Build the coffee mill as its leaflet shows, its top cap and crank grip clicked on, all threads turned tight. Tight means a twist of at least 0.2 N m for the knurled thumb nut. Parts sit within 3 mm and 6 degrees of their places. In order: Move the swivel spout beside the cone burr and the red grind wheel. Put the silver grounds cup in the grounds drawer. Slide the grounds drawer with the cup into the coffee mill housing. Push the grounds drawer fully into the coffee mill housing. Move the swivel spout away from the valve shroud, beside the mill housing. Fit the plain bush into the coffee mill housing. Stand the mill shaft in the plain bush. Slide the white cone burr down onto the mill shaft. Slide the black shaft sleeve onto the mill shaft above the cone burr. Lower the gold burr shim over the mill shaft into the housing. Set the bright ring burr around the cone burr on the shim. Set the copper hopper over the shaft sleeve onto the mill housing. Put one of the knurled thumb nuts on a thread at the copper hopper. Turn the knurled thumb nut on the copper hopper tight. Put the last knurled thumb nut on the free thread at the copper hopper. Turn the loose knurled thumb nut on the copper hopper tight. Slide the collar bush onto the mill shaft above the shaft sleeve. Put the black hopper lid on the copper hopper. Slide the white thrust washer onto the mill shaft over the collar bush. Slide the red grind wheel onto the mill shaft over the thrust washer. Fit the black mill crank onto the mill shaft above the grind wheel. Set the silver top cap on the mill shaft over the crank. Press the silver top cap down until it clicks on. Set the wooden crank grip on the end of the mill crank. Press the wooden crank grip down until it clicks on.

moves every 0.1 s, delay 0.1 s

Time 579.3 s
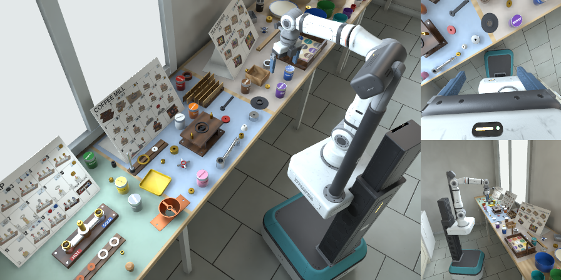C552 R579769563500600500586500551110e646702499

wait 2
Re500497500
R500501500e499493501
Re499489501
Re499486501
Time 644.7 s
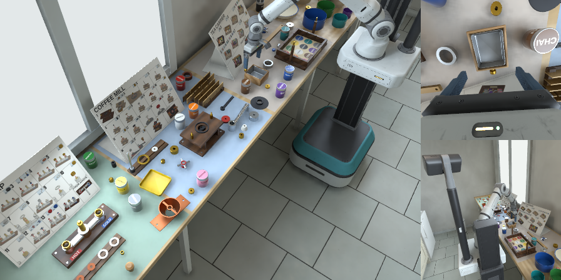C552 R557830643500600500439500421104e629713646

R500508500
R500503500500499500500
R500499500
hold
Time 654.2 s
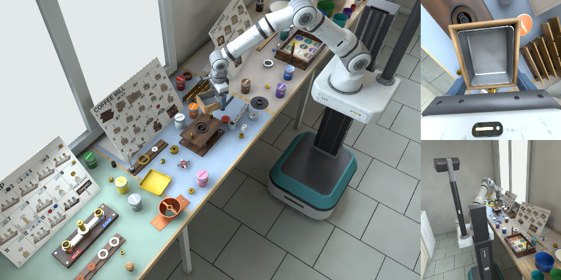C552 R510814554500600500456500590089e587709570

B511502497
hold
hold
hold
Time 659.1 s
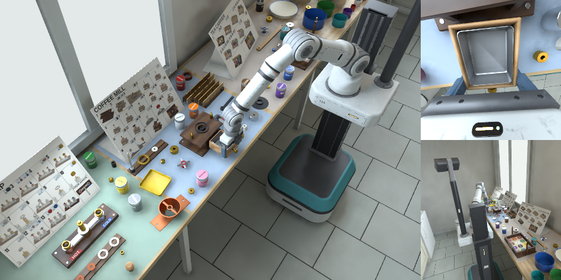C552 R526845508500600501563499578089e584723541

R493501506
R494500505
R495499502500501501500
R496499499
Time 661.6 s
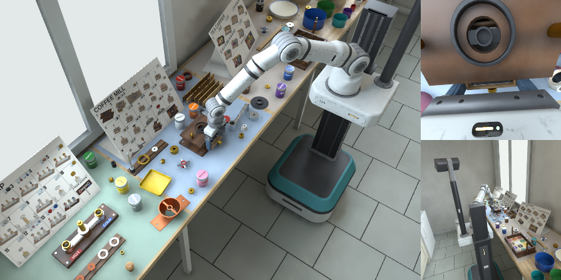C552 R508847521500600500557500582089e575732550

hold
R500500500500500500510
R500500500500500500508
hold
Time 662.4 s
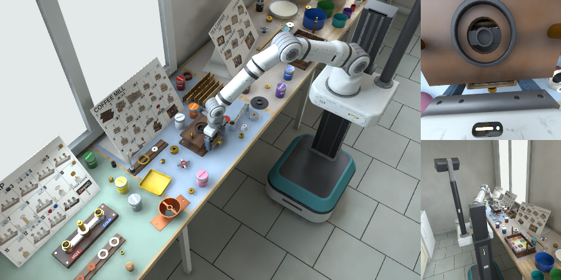C552 R508847521500600500557500582097e575732550

R506498496505500506500
R508498494507500509500
R510497493508500511500
R509497493508500511500
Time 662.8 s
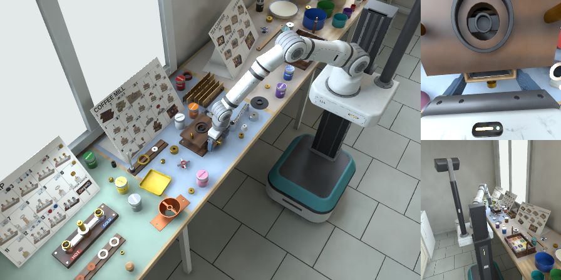C552 R510847520490599508557499582097e578729546

R506498495506500508500
R504498497503500505500
R502499498501500503500
hold
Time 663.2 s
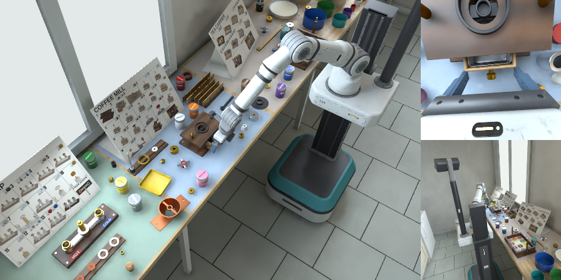C552 R513846517479597515557500582097e583725542

hold
R500500501500500499461
hold
R500500500500500500500
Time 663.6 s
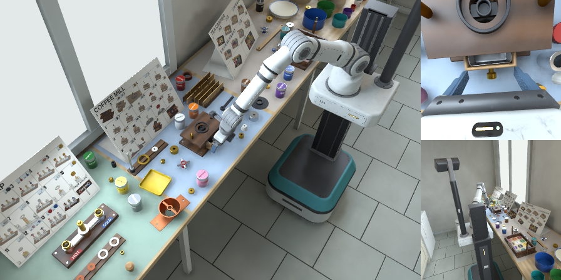C552 R513846518479597515557500582095e583725542

R500500500
hold
hold
hold
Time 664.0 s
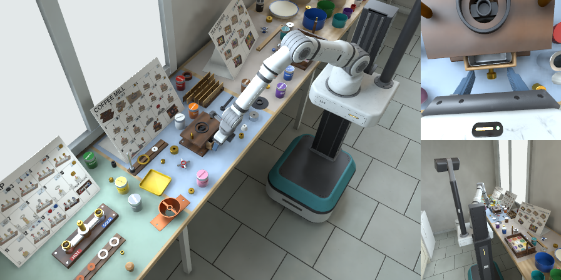C552 R513846517479597515557500582059e583725542

hold
hold
R496500503
R492500507
R489500509
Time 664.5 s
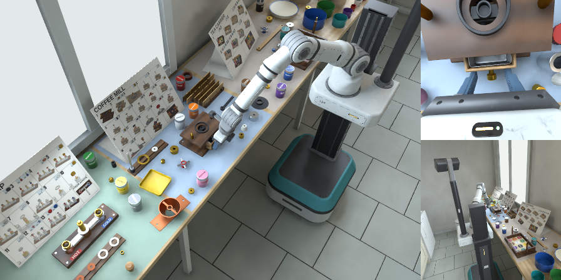C552 R512846518479597515557500582058e583725542

R488499509
R489499508
R491500507
R493500505
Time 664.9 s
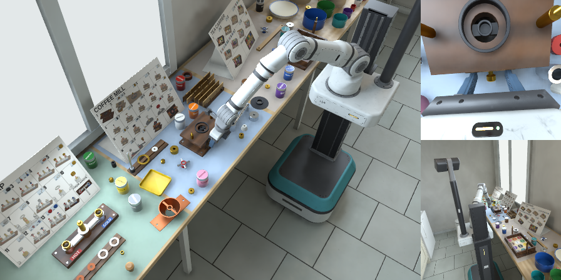C552 R507846522479597515557500582058e581727544

R495500504
hold
hold
R503497498
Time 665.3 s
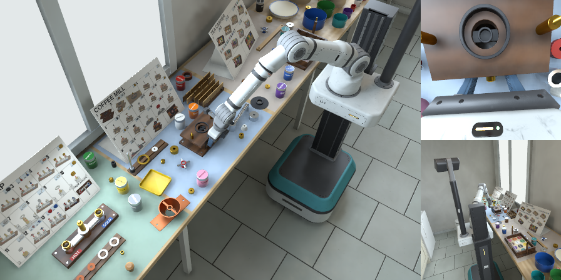C552 R506846523480597515558500582058e580727545

R507491495
R508480493
R506467495
R503455499500501500500
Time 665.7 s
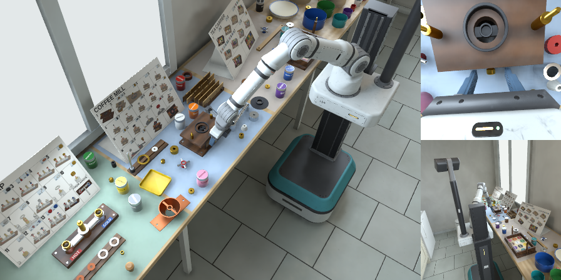C552 R509838520479597515557500582058e583722545

R502447502500502500500
R504446506500506499500
R507452511499512498476
R510467515498516498500
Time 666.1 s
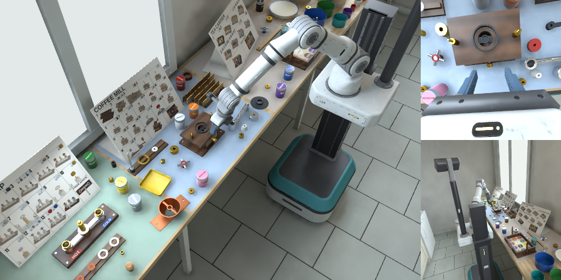C552 R510819522481597516562500578058e589713548

R512481517498518497500
R513492517498519497500
R513498517498520498500
R513503518498519498500
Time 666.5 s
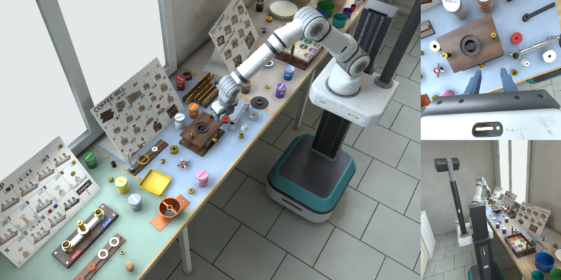C552 R515812530489598517582500557034e593706553

R513504518497519498500
R513506517497519499500
R513507517497519499500
R513508516497519499500
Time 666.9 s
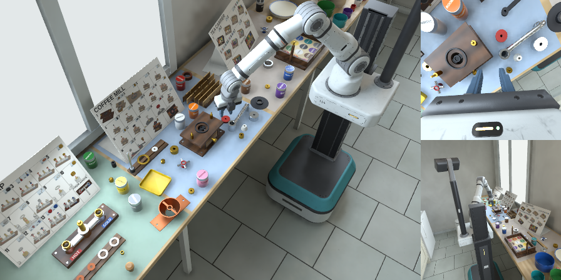C552 R520814536494599515594500535034e593704556

R512508517497519499500
R512509517497519499500
R512509517497519500500
R512510516497520500500
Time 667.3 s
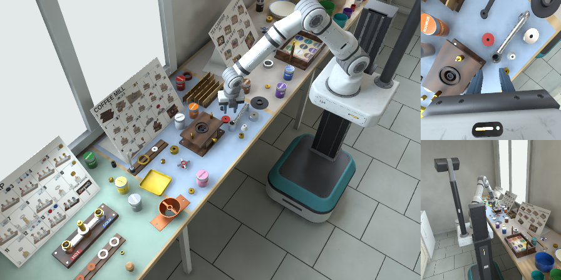C552 R526818544500599511600500505034e594702561

R512510516497519500500
R512510517497519500500
R512510517497519501500
R512510516497519501500
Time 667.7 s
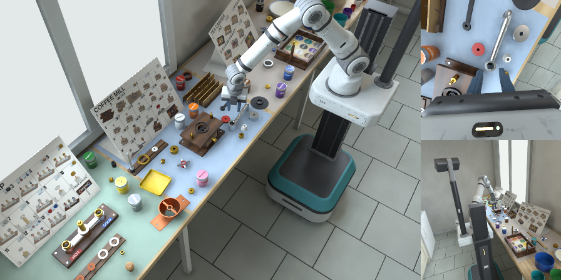C552 R531823551502600506597500477034e594700566

R512511516497519501500
R511514516497519501500
R510517516497517501500
R508518512498513501500
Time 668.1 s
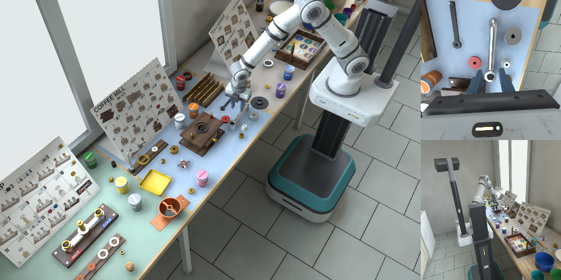C552 R535827557501600502589500455034e594700569

R505516507499508501500
R502510502
hold
R500500500500500500500
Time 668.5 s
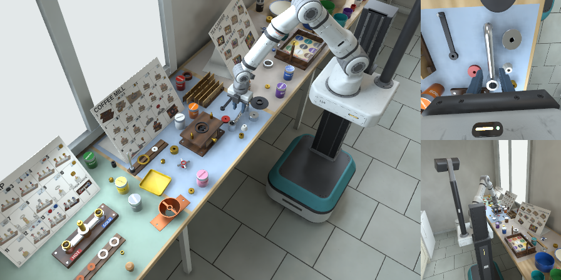C552 R536833559500600500584500446034e592701570

hold
R500501500
R500505500
R500511499
R500521499
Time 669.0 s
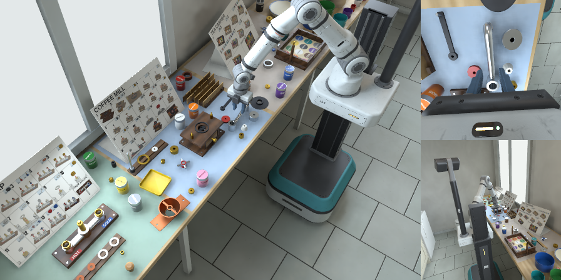C552 R536835559500600500584500446034e591703570

R500529499
R500528500
R500522500
R500515500
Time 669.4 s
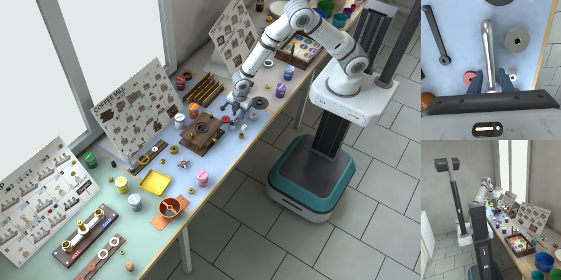C552 R536845559501600500584500446034e586708569

R500511500
R500505500
hold
hold
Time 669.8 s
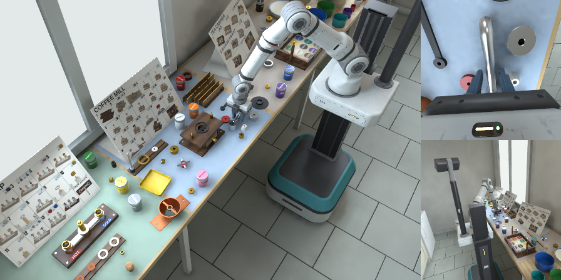C552 R536849559500600500584500446034e583711569

R500500500499500500466
hold
hold
hold
hold
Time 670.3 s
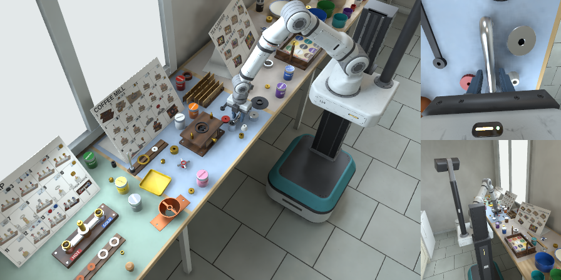C552 R536849559501600499584499446034e583711569

hold
hold
hold
hold
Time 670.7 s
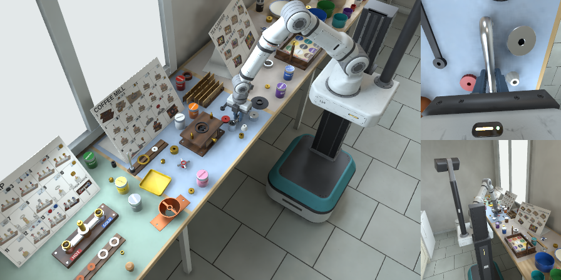C552 R536849559500600500584499446017e583711569

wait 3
R500492500
R500483500
R500467498
R499455494
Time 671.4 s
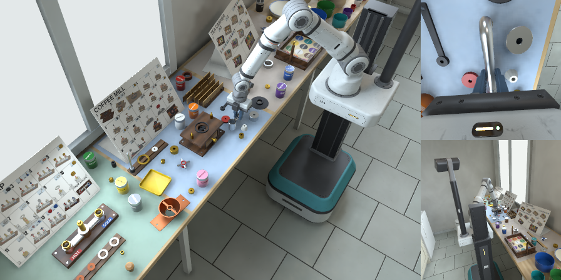C552 R536842559500600499584499446017e587707569

R496450486
R493453478
R490461467
R488471458
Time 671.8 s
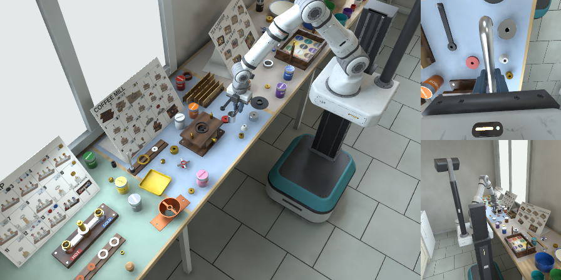C552 R534823550500600500584499446017e596699567

R487482452
R486490449
R485497448
R485503448500500501500
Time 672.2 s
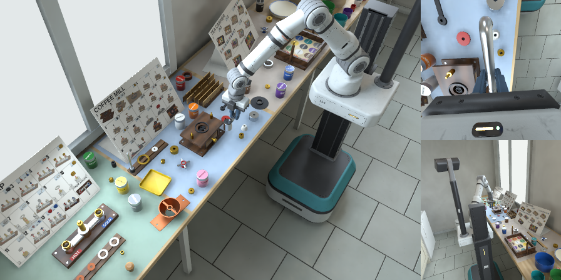C552 R528818529501600500584499446017e595702557

R485511449
R487517452
R489527458
R491536467
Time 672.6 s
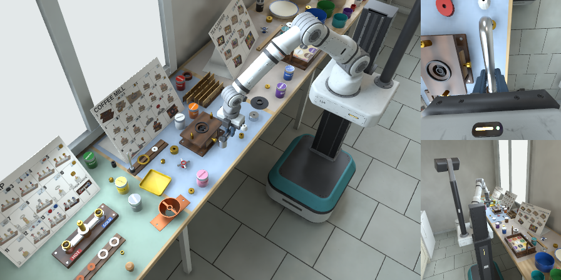C552 R523824511500600500584500446017e591710548

R494544480
R497546492
R500537499
R501525501
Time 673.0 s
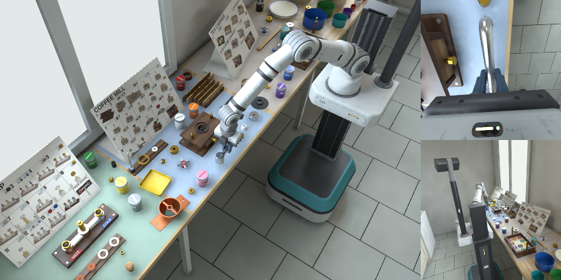C552 R521842504500600500584500446017e584724541

R501516501
R500511501
R500506501
hold
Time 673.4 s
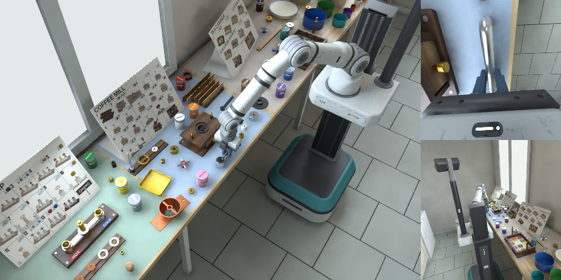C552 R521849504500600500584500446017e582729539

hold
R500500500500500500513
hold
hold
hold
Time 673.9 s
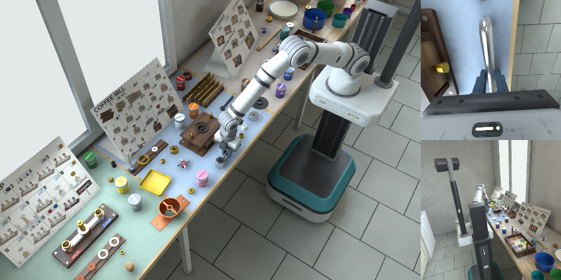C552 R521849504500600500584500446027e582729539

hold
hold
R501491500
R500480500
R500464500500498500500
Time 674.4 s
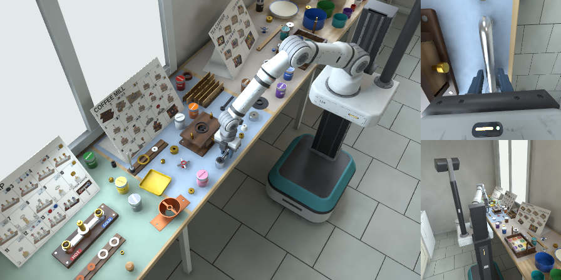C552 R521846504500600500584500446030e583727540

R499457501500495500497
R497462502500490500500
R496476503500484499500
R494488502500481499500
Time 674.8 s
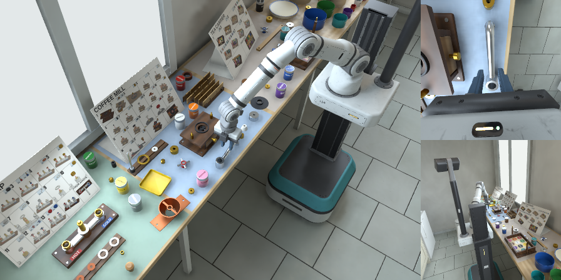C552 R521831505500600500589500455027e586719543

R494494502500480500500
R495496503500480500500
R495496504500480500500
R494497503500481500500
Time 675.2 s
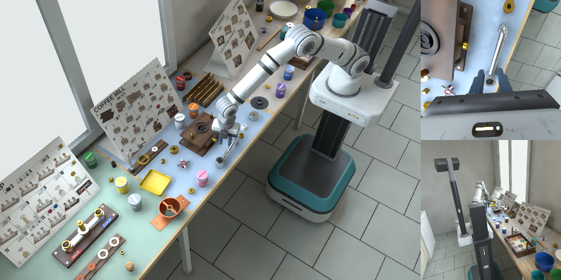C552 R518829505500600500598500483027e586719544

R494497503500481500500
R495497503500480500500
R495496503500480500500
R495496502500481500500
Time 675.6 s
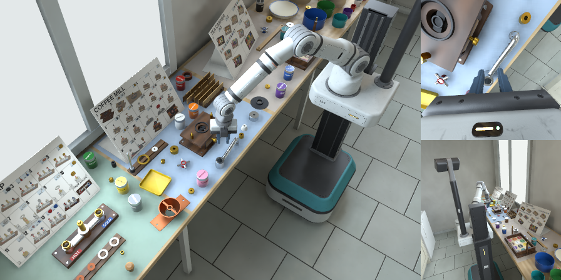C552 R516828507500600500600500507027e585720544

R495497502500481500500
R495497502500480500500
R495496503500480500500
R495496503500481500500
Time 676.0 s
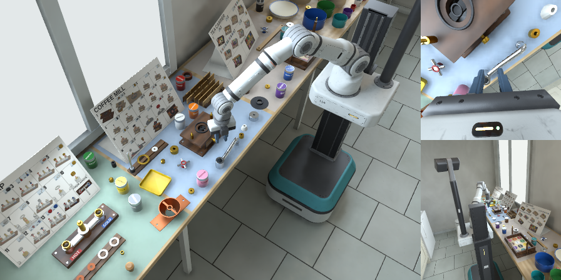C552 R514826507500600500592500538027e584721545

R495497503500482500500
R496498502500486500500
R497498501500491500500
R499499501500496500500
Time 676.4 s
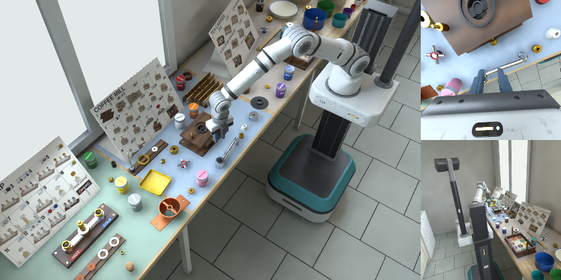C552 R512825508500600500581499558027e583721545

hold
hold
hold
B501500500
B503500500
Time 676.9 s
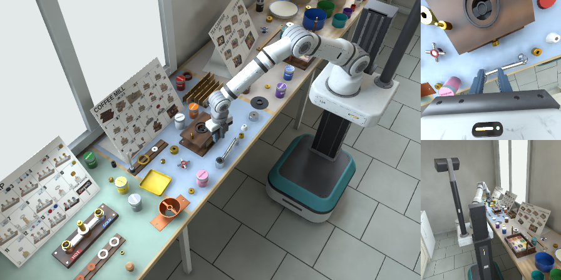C552 R512825509500600500580499560027e583721545

B507500500
B510500500
B514500500
B518500500
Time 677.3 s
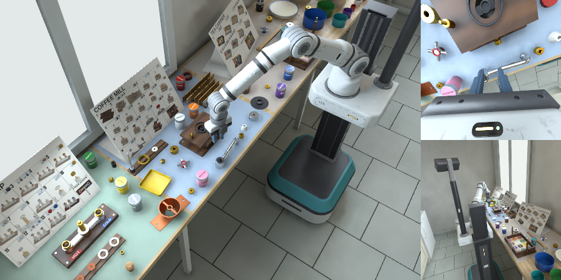C552 R510825506500600500580499560027e581721542

B521500499
B524500499
B528500499
B532500499
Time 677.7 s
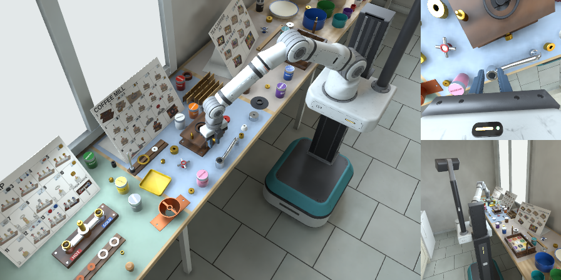C552 R505825499500600500580500560027e575721534

B534500498
B537500498
B540500498
B542500498
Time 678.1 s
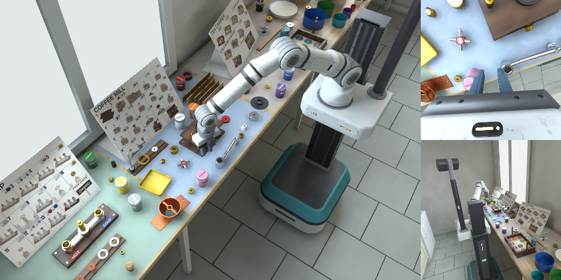C552 R498825489500600500580499560027e569721525

B544500497
B546500497
B548499497
B549499496
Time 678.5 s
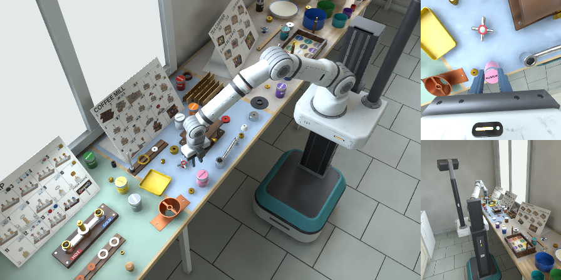C552 R486825472500600500580500560027e556721507

B551499497
B552499498
B552499499
B552499500
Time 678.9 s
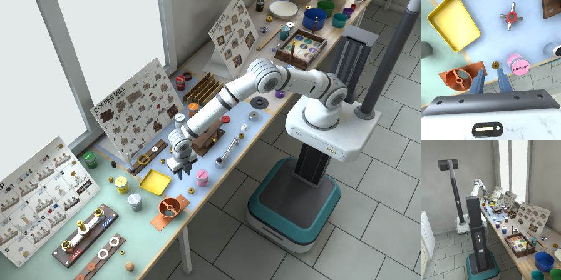C552 R474825458500600500581499559027e546721494

B553498500
B553498501
B552498502
B551498504
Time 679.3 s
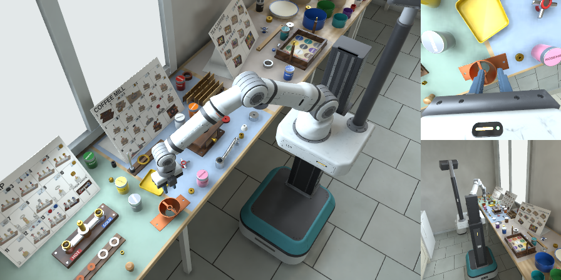C552 R461825442500600500581499558027e533721478

B551498504
B550499505
B548499505
B546499504
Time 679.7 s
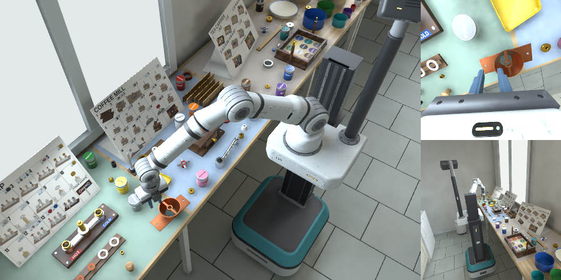C552 R448825426500600500581499558027e520721461

B544499504
B542499505
B540499505
B537499506
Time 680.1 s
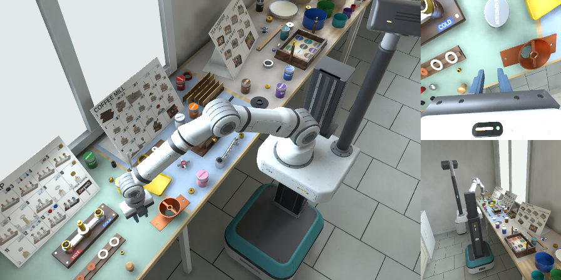C552 R436825412501600500582499558027e509721447

B534499506
B531499506
B529499506
B525500506
